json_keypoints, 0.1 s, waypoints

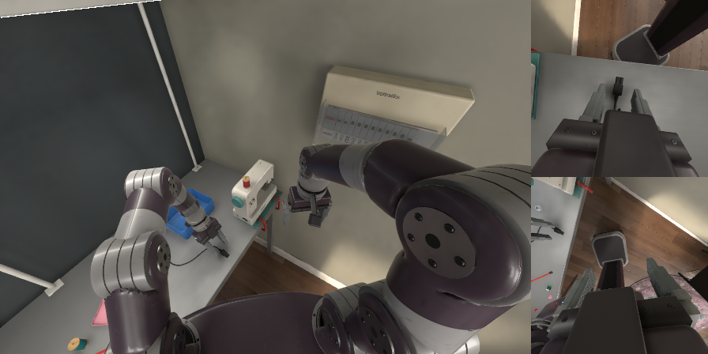R 312 -159 329, 0 0 -100, 0 -100 0, 94. L 388 129 52, -34 -37 -87, -74 68 1, 47. Base. Camera 21 -10 825, 68 -9 -72, -13 -99 0
{"right": {"points": [312.1, -159.2, 449.0, 311.9, -102.3, 328.9, 311.9, -216.3, 329.0]}, "left": {"points": [429.2, 172.6, 155.4, 363.5, 151.2, 51.7, 412.9, 106.0, 51.4]}, "base": [0.0, 0.0, 0.000]}

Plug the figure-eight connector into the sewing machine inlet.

{"right": {"points": [311.7, -158.8, 449.1, 311.6, -101.9, 329.0, 311.6, -215.9, 329.1]}, "left": {"points": [429.1, 172.8, 129.5, 364.3, 147.7, 26.6, 412.0, 105.7, 26.4]}, "base": [0.3, 0.4, 0.000]}
